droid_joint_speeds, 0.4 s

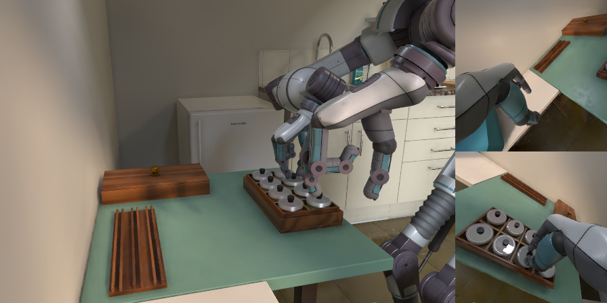R joints 79 42 -75 136 29 -95 83, 530 -39 860, -6 6 -100, 100 0 -6, 6, tips 22 38 153, 24 72 154, 9 56 78. L joints 59 76 -27 115 75 -64 12, 662 419 1003, 0 0 -100, -94 34 0, 36, tips 21 -19 153, 21 -97 155, 9 -55 92. Torso joints 443. Base. Camera 940 857 1196, -23 -93 -28, -97 25 -1

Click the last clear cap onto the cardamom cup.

[0.00, 0.00, 0.00, 0.00, 0.00, 0.00, 0.00, 0.87, -0.001, -0.014, 0.001, -0.003, 0.022, 0.000, 0.000, 0.000, 0.013, 0.00, 0.00, 0.00, 0.00, 0.00, 0.00, 0.00, 0.70, 0.000, 0.000, 0.000, 0.000, 0.000, 0.000, 0.000, 0.000, 0.000, 0.000, 0.000, 0.000, 0.000]
